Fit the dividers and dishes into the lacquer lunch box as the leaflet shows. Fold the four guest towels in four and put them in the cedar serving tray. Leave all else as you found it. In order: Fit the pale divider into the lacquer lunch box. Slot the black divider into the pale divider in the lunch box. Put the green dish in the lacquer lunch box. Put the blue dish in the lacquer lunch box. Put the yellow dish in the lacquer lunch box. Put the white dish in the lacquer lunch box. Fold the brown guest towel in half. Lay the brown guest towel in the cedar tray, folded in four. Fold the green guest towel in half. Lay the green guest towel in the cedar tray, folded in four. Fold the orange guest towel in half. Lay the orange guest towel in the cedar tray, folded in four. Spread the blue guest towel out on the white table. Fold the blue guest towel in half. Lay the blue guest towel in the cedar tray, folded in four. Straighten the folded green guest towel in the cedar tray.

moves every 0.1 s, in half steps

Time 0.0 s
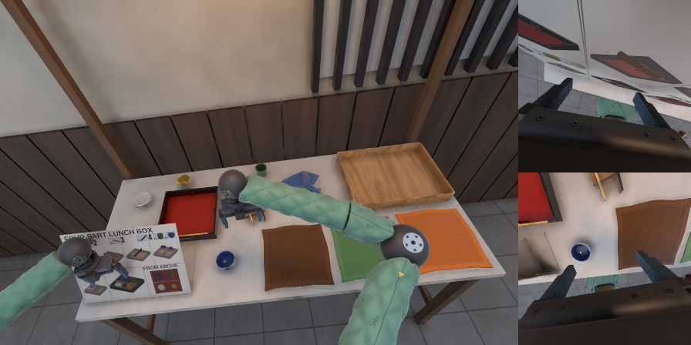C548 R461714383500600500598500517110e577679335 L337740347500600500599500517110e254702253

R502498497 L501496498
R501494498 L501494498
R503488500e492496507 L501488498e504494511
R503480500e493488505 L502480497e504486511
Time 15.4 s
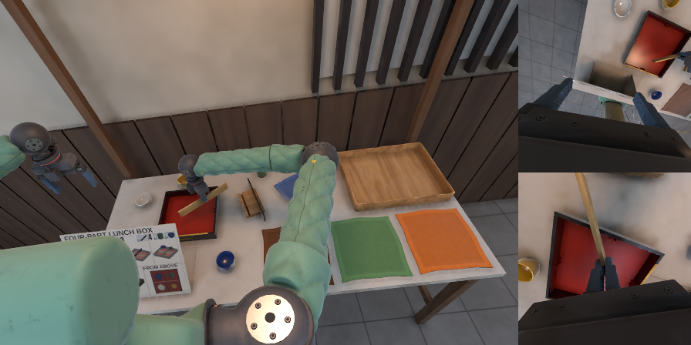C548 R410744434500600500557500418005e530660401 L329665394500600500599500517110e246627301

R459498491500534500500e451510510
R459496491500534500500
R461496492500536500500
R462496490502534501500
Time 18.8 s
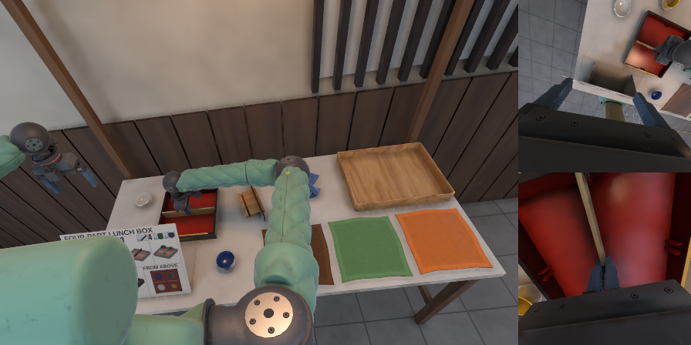C548 R389762431500600500505500400005e508674402 L329665394500600500599500517110e246627301

R501508498500500503500
R501510498
R502496497500500500500
R501496498
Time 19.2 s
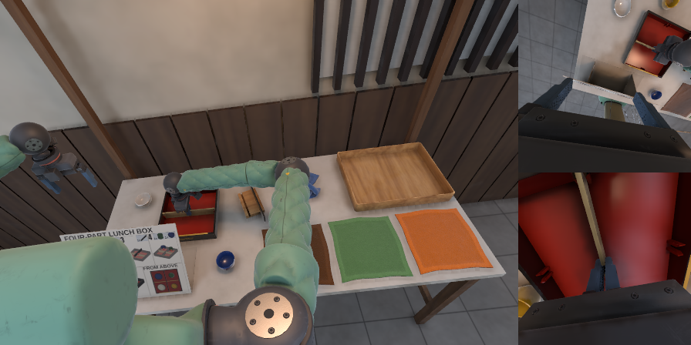C548 R389763431500600500505500400005e509675401 L329665394500600500599500517110e246627301

hold
hold
hold
hold
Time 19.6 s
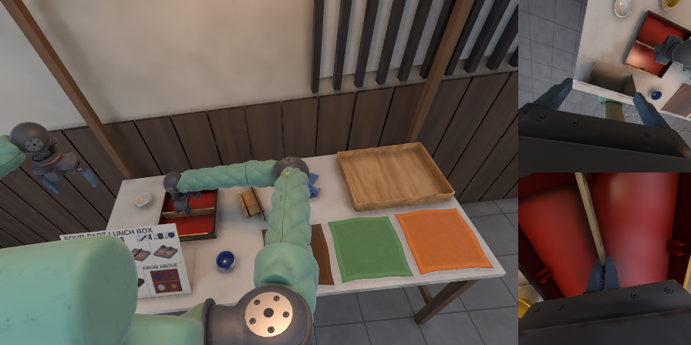C548 R389763431500600500505500400005e508675401 L329665394500600500599500517110e246627301

hold
R504500498
R504506498
R504512498
hold
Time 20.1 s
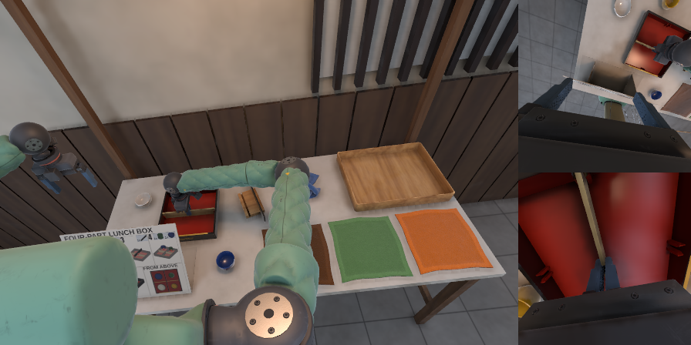C548 R389763431500600500505500400005e508675401 L329665394500600500599500517110e246627301

hold
hold
hold
R501510498
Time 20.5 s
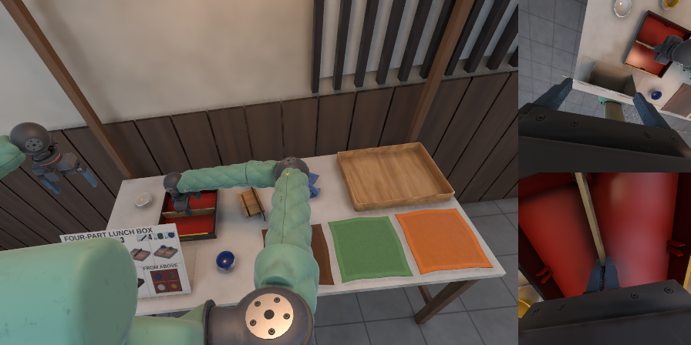C548 R389763431500600500505500400005e508675401 L329665394500600500599500517110e246627301

hold
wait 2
R501500498
hold
hold
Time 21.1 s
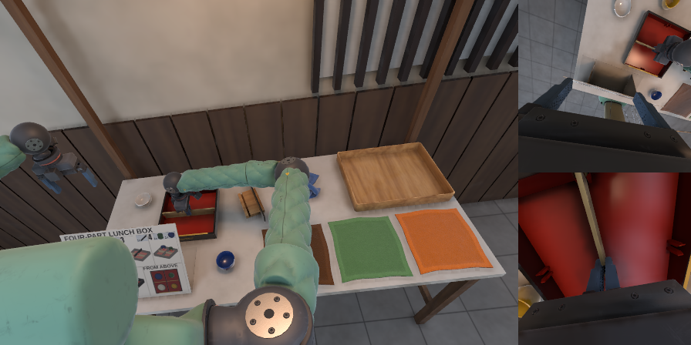C548 R389763431500600500505500400005e508675401 L329665395500600500599500517110e246627301

R504496498
hold
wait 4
R501494498
R501492498
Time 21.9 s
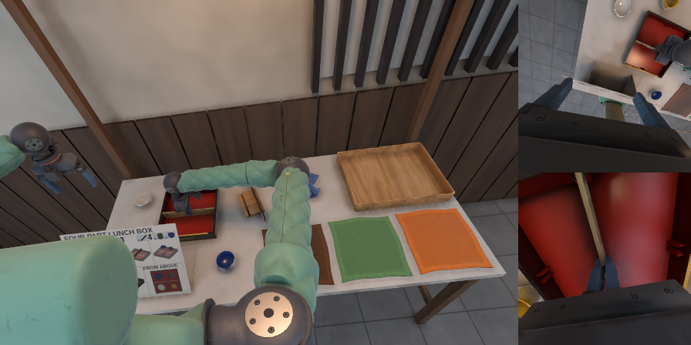C548 R389763431500600500505500400005e509675402 L329665394500600500599500517110e246627301

hold
hold
R502496497
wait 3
R501500498
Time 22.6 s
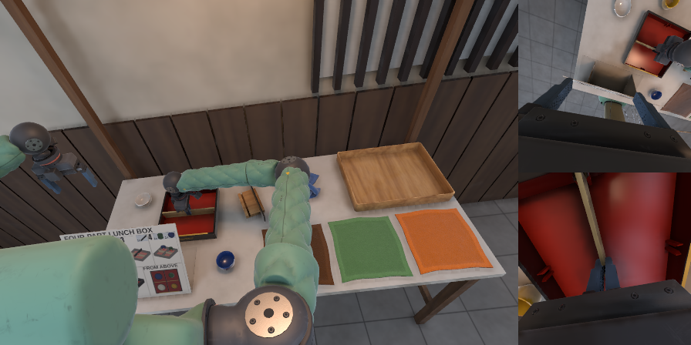C548 R389762431500600500505500400005e509674402 L329665394500600500599500517110e246627301

R501502498
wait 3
R503500500
R501506498
R502510497
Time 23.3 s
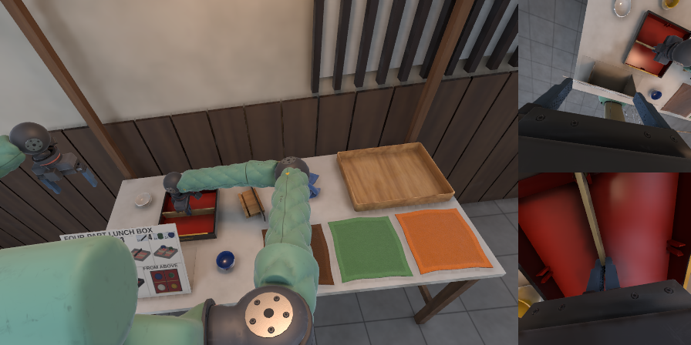C548 R389763431500600500505500400005e508675401 L329665394500600500599500517110e246627301

R502516497
R502518497
R502520497
R502522497
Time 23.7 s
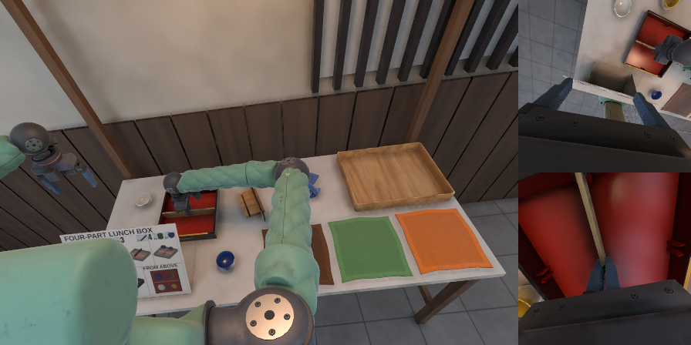C548 R389763431500600500505500400005e508675401 L329665394500600500599500517110e246627301

hold
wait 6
R501500498
R502500497500500500521
hold
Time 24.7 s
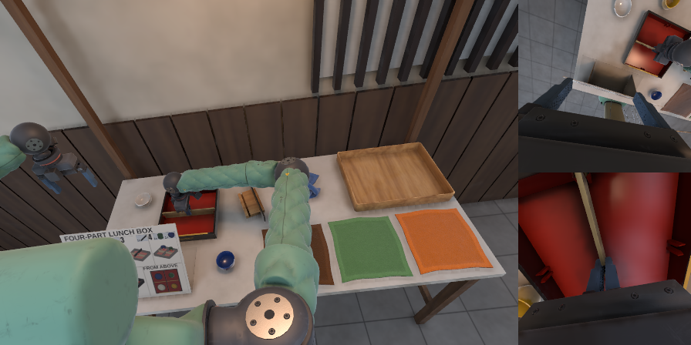C548 R389763431500600500505500400012e508675401 L329666395500600500599500517110e246627301

hold
hold
hold
hold
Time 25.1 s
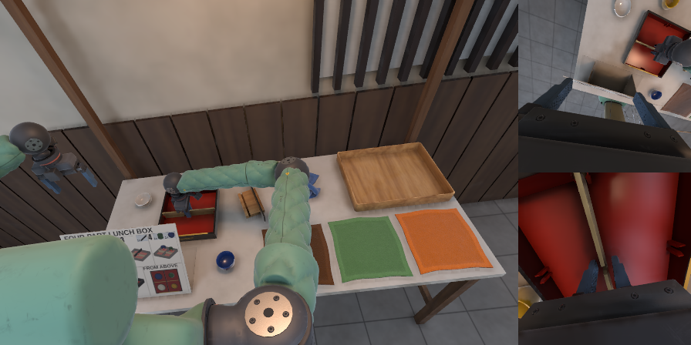C548 R389764431500600500505500400026e509675401 L329665394500600500599500517110e246627301

hold
hold
R503480500
R504458501
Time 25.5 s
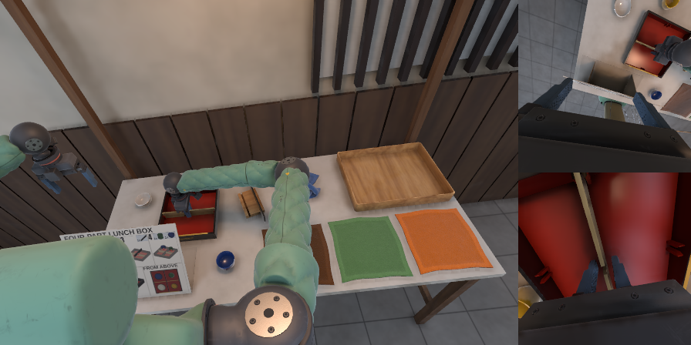C548 R389763431500600500505500400026e509675402 L329665394500600500599500517110e246627301

R513438503502492501500
R526434503500484500500
R539444505500476500500
R549462506500470500500
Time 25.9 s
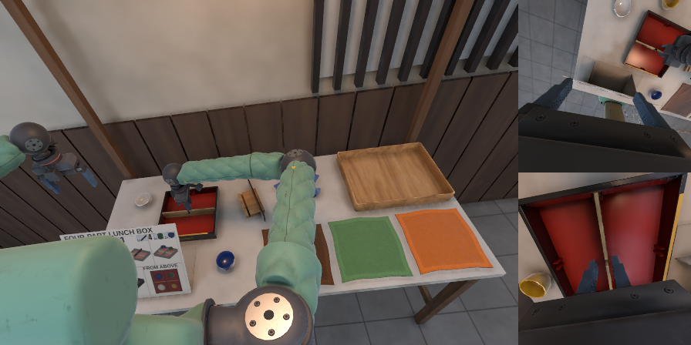C548 R394750432500600500516500401026e515667403 L329665394500600500599500517110e246627301

R553480506500466500500
R552488505500464500500
R550496504500464500500
R552496505500466500500
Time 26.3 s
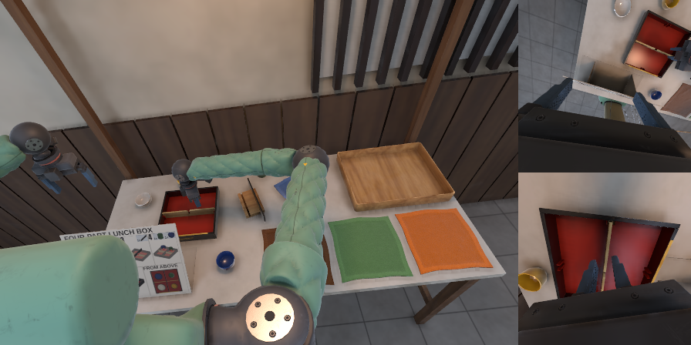C548 R404748433500600501541501409026e524664402 L329665394500600500599500517110e246627301

R553496504498466499500
R553496504498466499500
R552498505500466500500
R553498506500466500500
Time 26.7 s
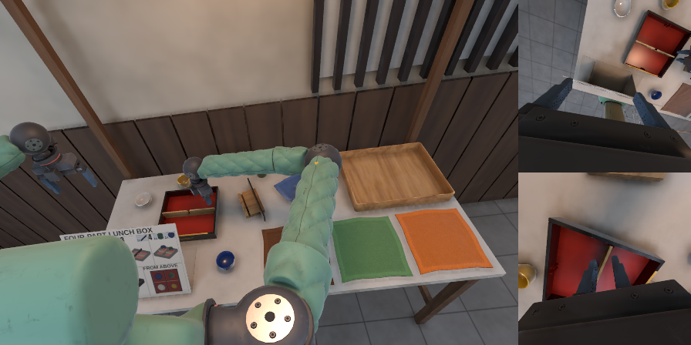C548 R415748435500600500563500422026e534661400 L329665394500600500599500517110e246627301

R550498504500466500500
R552498505500466500500
R550498504500466500500
R552498505500466500500
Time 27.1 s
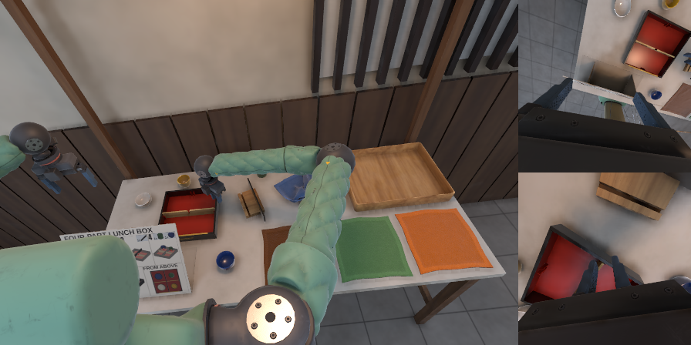C548 R426748436500600500580500440026e542659397 L329665394500600500599500517110e246627300

R553498504500466500500
R553498504500466500500
R553496504500466500500e529488489
R553496504500466500500
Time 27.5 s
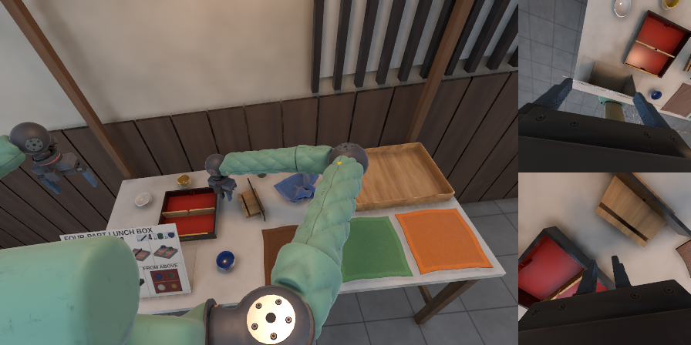C548 R437748437500600500593500463026e551656394 L329665394500600500599500517110e246627300

R552496505500466500500
R552500505500466500500
R552498505500466500500
R553498504500466500500
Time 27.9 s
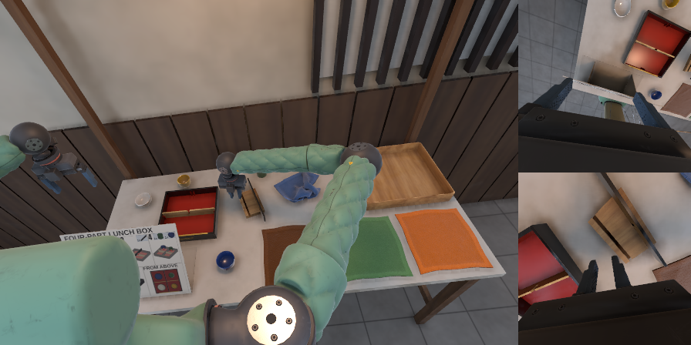C548 R447748439500600500599500487026e559654390 L329665394500600500599500517110e246627300

R555498505500466500500
R552498505500466500500
R550496504500466500500
R550500504500466500500
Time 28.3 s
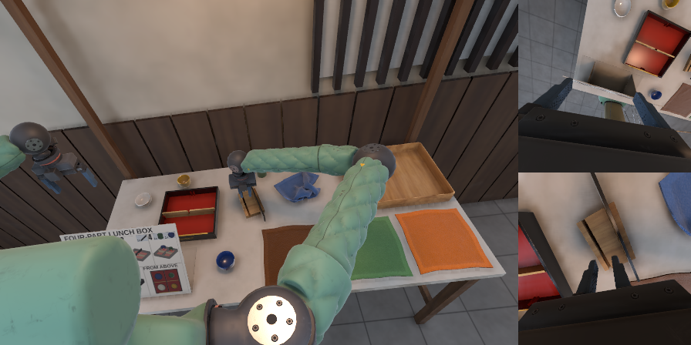C548 R458748440500600500599500513026e566652386 L329665394500600500599500517110e246627300

R550512504500468500500
R545524505500474500500e508506493
R533532503500484500500e498512499
R519530502500492500500e493514502
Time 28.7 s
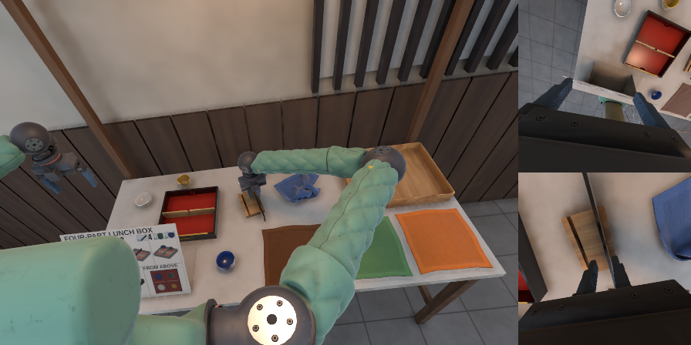C548 R467752441500600500595500532026e571652382 L329665394500600500599500517110e246627300

R508520499
hold
hold
hold
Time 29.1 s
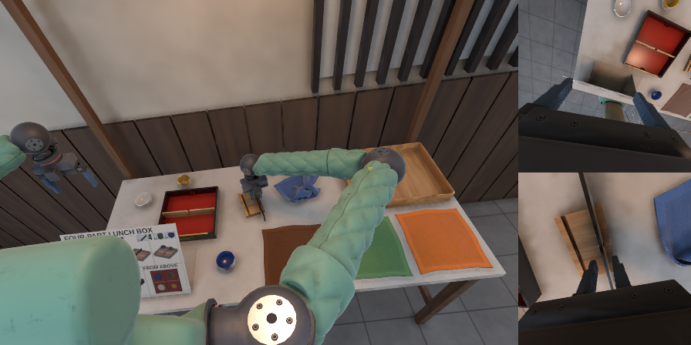C548 R468755441500600500594500533026e571653382 L329665394500600500599500517110e246627300

hold
R501504498
R501514498500498500500
R501524498
R501530498
